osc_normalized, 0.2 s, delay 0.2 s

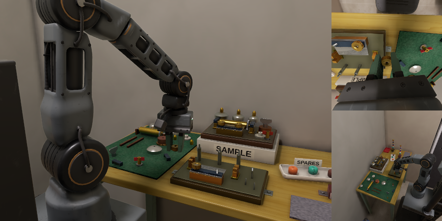R 344 -105 961, 0 0 -100, -23 97 0, 22. Base. Camera -324 -426 1261, 86 45 -25, 46 -89 -1

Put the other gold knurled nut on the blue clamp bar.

[-0.012, -0.132, 0.001, 0.008, 0.000, 0.428, 0.72, 0.000, 0.000, 0.000]
